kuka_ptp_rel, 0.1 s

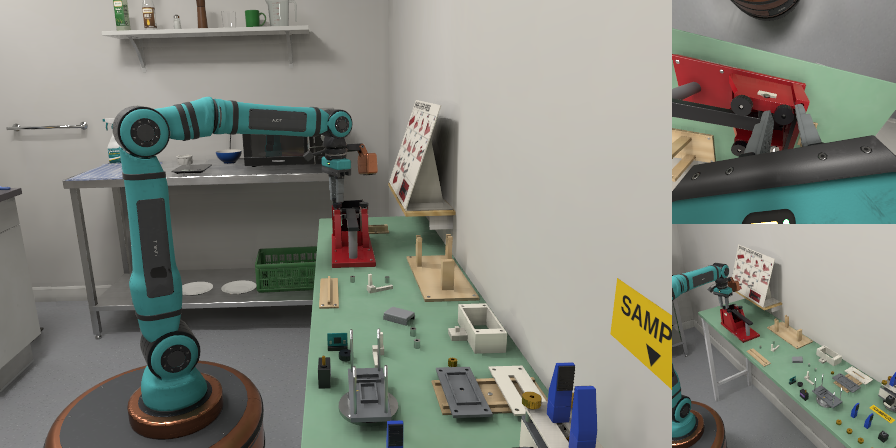R joints -40 -5 101 0 84 4, 481 345 145, 0 -1 -100, -59 81 -1, 32. Camera 761 -1204 490, -17 95 -26, 98 17 -3

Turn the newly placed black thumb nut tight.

PTP_REL {A1 0.21, A2 0.05, A3 -0.05, A4 0.33, A5 0.29, A6 -11.50}
